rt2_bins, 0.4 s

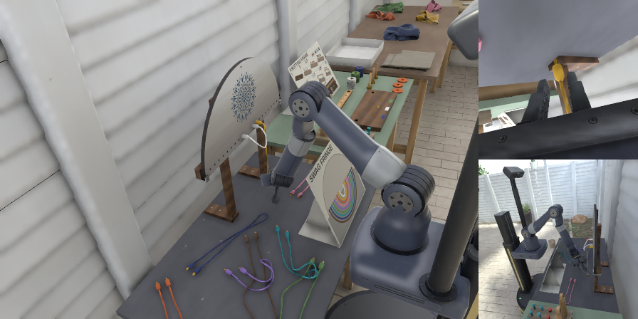R 584 -198 83, 52 -57 -63, 75 66 1, 27. Base. Camera 28 868 1040, 45 -69 -57, -87 -48 -10

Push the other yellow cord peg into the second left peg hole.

0 138 119 116 130 130 128 193 128 128 128
